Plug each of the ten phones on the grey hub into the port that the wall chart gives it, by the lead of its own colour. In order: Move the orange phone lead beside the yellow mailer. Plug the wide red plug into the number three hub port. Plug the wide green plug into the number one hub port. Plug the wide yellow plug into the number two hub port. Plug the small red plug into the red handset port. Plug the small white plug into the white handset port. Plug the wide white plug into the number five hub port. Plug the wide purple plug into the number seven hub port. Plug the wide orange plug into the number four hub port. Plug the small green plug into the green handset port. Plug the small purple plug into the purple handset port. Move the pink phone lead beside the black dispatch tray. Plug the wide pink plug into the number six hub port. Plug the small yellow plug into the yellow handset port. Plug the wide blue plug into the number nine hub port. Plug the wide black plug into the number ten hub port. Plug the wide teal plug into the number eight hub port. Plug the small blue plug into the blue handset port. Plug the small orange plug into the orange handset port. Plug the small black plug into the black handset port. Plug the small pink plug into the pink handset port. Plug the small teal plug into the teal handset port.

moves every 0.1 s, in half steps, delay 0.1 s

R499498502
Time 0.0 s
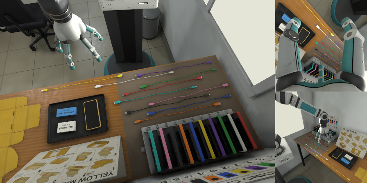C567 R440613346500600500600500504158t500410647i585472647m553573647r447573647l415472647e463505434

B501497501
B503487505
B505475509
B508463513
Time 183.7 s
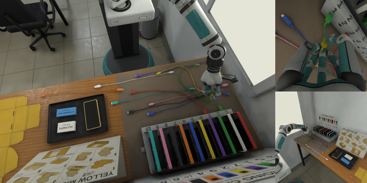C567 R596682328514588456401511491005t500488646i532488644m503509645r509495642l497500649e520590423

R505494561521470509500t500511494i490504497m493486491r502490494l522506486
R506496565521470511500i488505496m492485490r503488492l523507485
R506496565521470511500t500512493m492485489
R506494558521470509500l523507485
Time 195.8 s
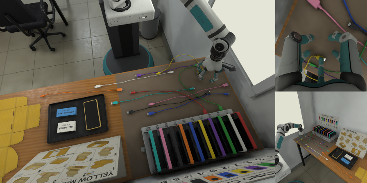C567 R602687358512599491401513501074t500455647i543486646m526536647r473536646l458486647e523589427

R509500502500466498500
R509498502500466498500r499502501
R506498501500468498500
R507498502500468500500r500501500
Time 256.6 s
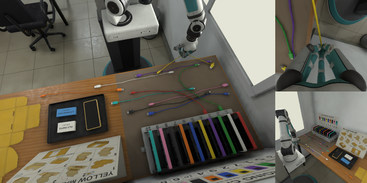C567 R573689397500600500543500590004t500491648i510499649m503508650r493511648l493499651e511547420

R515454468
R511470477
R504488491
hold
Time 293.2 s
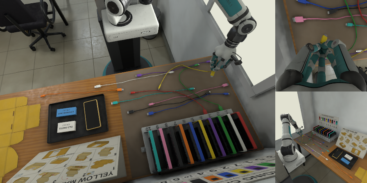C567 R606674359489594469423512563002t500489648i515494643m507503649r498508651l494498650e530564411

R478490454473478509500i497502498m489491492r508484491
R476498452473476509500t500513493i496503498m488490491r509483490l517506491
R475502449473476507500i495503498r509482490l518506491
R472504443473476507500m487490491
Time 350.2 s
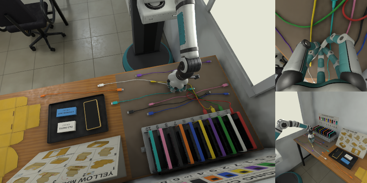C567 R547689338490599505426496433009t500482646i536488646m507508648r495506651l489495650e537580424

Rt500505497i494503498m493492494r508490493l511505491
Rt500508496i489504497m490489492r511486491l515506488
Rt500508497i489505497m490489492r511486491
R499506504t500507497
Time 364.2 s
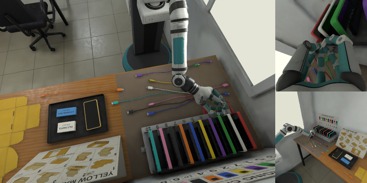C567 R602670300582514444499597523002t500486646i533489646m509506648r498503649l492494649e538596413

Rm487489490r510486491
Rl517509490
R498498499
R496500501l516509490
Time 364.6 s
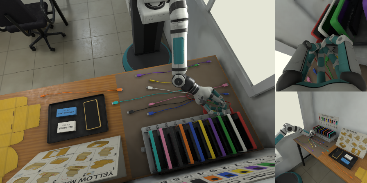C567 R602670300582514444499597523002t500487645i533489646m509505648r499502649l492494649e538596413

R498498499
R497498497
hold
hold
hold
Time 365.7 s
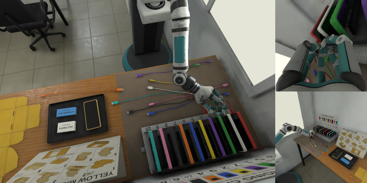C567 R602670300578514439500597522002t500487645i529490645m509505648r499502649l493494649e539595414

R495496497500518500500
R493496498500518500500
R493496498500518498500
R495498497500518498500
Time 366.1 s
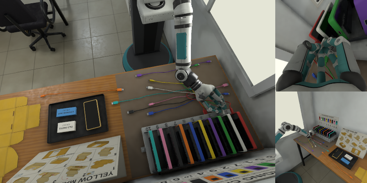C567 R601670300570514430503598522002t500487645i523492642m509505648r499503649l492495649e541592416

R495498497500516500500
R495498497502516500500
R495496497
hold
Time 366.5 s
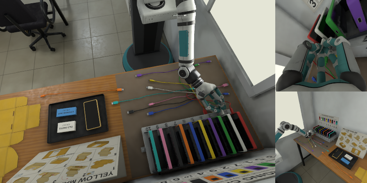C567 R601670300562514423506597522001t500488644i523492642m510505648r499503649l492495649e544589419

R495498497500502500500
R497498497
hold
hold
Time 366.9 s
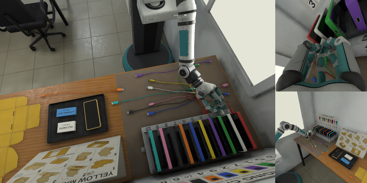C567 R600670300561514422506597522001t500489644i523492642m510505648r499503649l492495649e544589419

Rt500507497i497501499m485487488r510484489l519509487
Rt500513492i488504494m479480480r516476480l528512478
Rt500516489i484505491m477477475r519472474l532513473
Rm476477475r519471474l534514474
Rt500516490i489504494
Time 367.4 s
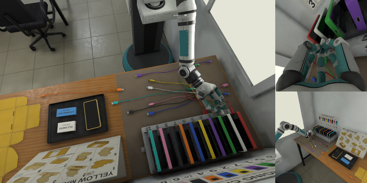C567 R600670300561514422506597522000t500490644i518494640m510503647r501502648l493496649e544589419

hold
Rr518473475
hold
Rl534513473
Rl535513473
R497494497
R495490497
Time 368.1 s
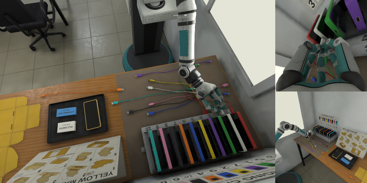C567 R600671300561514422506597522000t500490644i518494640m510503647r501501648l493497650e544589419

R493486496
R494486493m475477476
R498490492
R500492490
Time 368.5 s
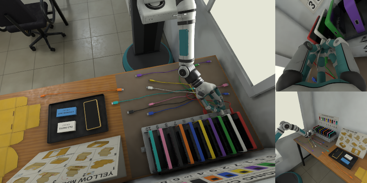C567 R599669300561514422505597522000t500490644i518494640m510503647r501501648l493497650e543589419

R501494489i488504493
hold
R502496491l536513473
hold
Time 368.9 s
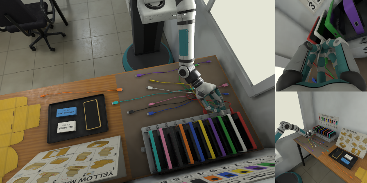C567 R599669299561514422505597522000t500490644i518494640m510502647r501501648l493497650e543589419

hold
R501494489
R503494487
R504496483
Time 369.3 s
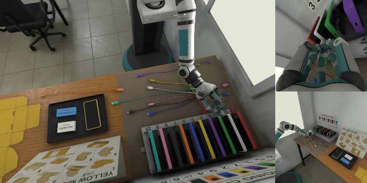C567 R599669299561514422505597522000t500491644i518494640m510503647r501501648l493497651e543589419

R504496483
R504496483
hold
hold
R506496482
R508496482
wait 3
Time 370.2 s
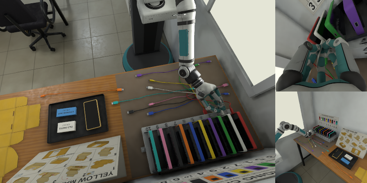C567 R599669299561514422506597522000t500491643i518494640m510503647r501501648l493497651e543590418

R507496480
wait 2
R507498480
hold
R507500480
R507502480
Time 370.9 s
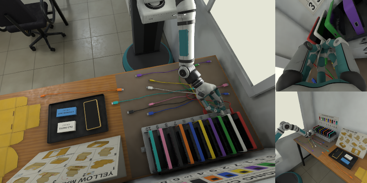C567 R599669299561514422506597522000t500491643i518494640m511503647r501501648l493497651e543590418

hold
hold
hold
hold
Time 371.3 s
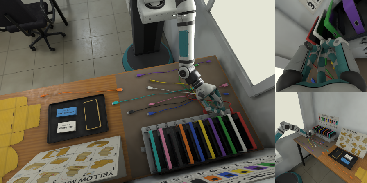C567 R600670299561514422506597522000t500492643i519493640m511502647r502502648l493498650e543590418

R508494482
R509494479
R511494479
R511494479
hold
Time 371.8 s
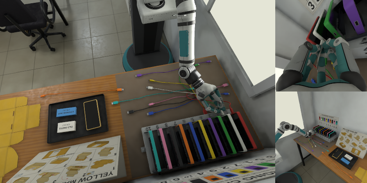C567 R600670298561514422506597522000t500492643i519493640m511502647r502502648l493498650e544591418

hold
R503492489
hold
hold
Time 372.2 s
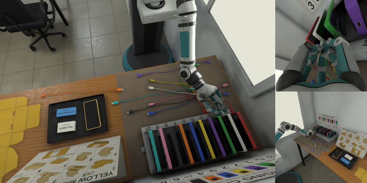C567 R601670297561514422505597522000t500492643i520493641m512501647r502502648l493498650e544591418

R502494491
R501492496
R500492498
R500492502
R499494504
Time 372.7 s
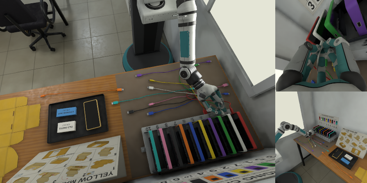C567 R601670298561514422505597522000t500492643i520493641m512500647r503502647l493498650e544590418

R498494507
Rm473479476
R497494505t500509494i492503496m477485484r512478483l528509481
Rt500511493i490504495m475483482r513476481l530509479
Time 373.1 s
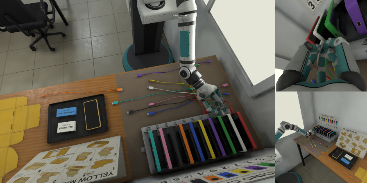C567 R601670298561514422506597522000t500491643i521493642m512500647r503502647l494498650e544590418

Rt500513491i488505493m474481479r515474478l533510476
Rt500515490i485505491m472479476r517471475l536511473
Rm472479475
hold
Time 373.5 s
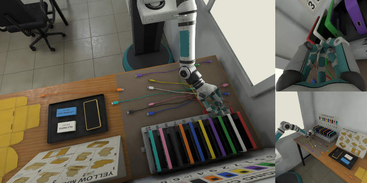C567 R600670298561514422505597522000t500491644i521493642m512499648r503502647l494498650e544589418

Rt500516490i484506491m471478477r516472475l537512473
hold
R499498504t500516489m470478476
R499502504t500517489i484507490m469478475
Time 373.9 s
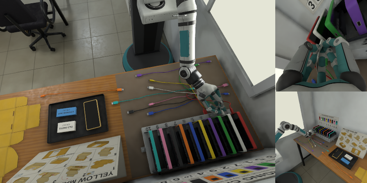C567 R600670298561514422505597522002t500490644i521491643m513498649r504501646l494498650e544589419

R499500504
R499498506
R498496509m469478475
Rr515472475
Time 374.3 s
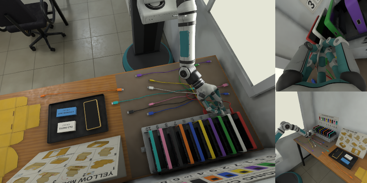C567 R601670299561514422506597522002t500491644i521491643m513497649r504501646l494499650e544590419

R498496507i483508490
hold
Rl537511472
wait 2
R499496502
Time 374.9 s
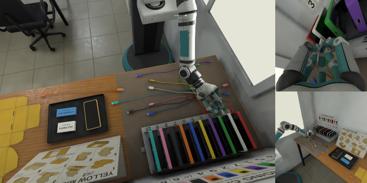C567 R601670299561515422506597522002t500490645i521491643m513496649r505501646l495499650e544589419

R500498500
R500500498
R500498498
R500496498
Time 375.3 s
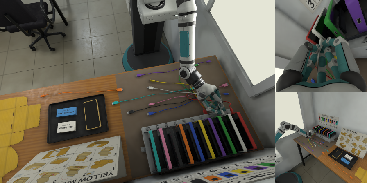C567 R601671299561514422506597522002t500491644i521491643m513496648r505501646l495499650e544590418

hold
hold
R498498500500500500500
hold
hold
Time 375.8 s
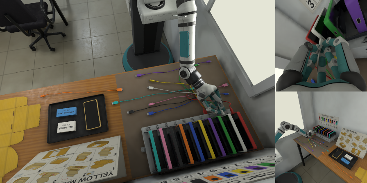C567 R601671299561515422505597523002t500491644i521491643m512495648r505501646l495499650e544590418

hold
Rt500515490i484508491m473478477r514474478l534510475
Rt500506495i489506495m482489487r505487490l518505487
Rt500494500i496504501m494510496r491507498l497498495
Rt500487502i500503503m503521500r484517500l491496494
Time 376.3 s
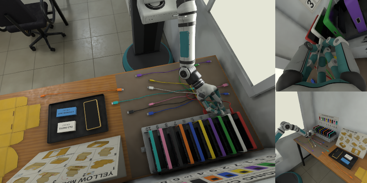C567 R601671298561515422505597523002t500490643i521491643m512496648r504503647l493499650e544590418

Rt500486503i500502503m504519499r482518501l485494497
Rt500486504i500500503m507515501r483516500l489496499
Rt500491503m501510501r491508500
Rt500494502i499500501m501507501r498501500
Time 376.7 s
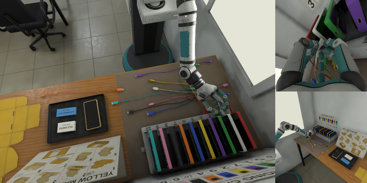C567 R601671299561514422505597522028t500476647i522494647m514511645r486519646l481494646e544590418

Rt500501500i499499500m500508501
Rt500504499m501507501
R499498502i499498499r502498500
R497494503t500503499m502507503r501499500
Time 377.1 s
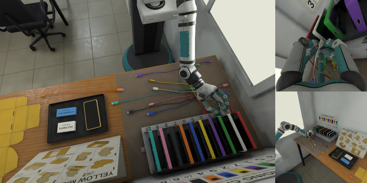C567 R601671299561515422505597522029t500475647i521494647m511516645r486519647l480494647e544590418

R493492504t500503499m503506503
R491490506i499498499
R489492507m503503502
R489492507i500501500m501498500
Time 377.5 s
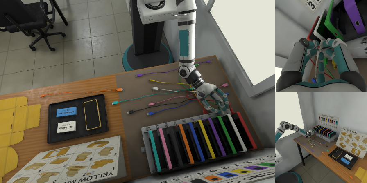C567 R600669299561515422505597522031t500478646i521492646m514522648r487518647l479494647e543589419

R491492506m499496499
R495492503t500499500
hold
hold
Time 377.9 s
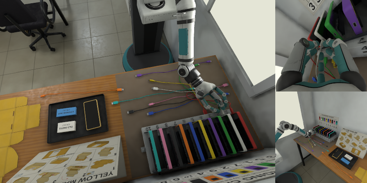C567 R598669300561515422505597522029t500478646i521493647m513519647r487518647l479494647e543588420

R500498502496506499500t500501500i499500500m499498499r501499500l501500500
R501498504494512499500t500504500i496501500m497495500r503496500l504501500
R501500506496516499500t500505500i495501500l505501500
R499498504495516497500t500505500i495502500m497496500r503496500
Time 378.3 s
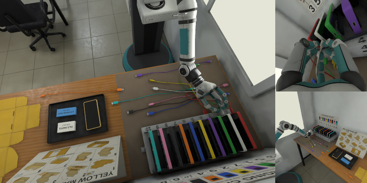C567 R599669300556512418507598519025t500480646i519494647m512516647r488517647l481494647e544588420

R499498504496510499500t500505500i495502500m496495500r503496500l505502500
Rt500505500i495502500m496495500r503496500l505502500
Rt500505500i495502500m497495500r503495500l505502500
Rt500505500i494502500m496495499r503495500l506502500
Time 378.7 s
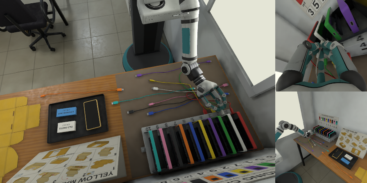C567 R599669300551510415508598517013t500486647i514496647m508511647r491512647l486496647e546587421

Rt500505500i494502499m496495499r504495499l506502499
Rt500505500i494502499m496494501r504495499l506502499
Rt500506499i493502501m495493501r505493501l508503501
Rt500501499i499500499m494492499r505493501l508503501
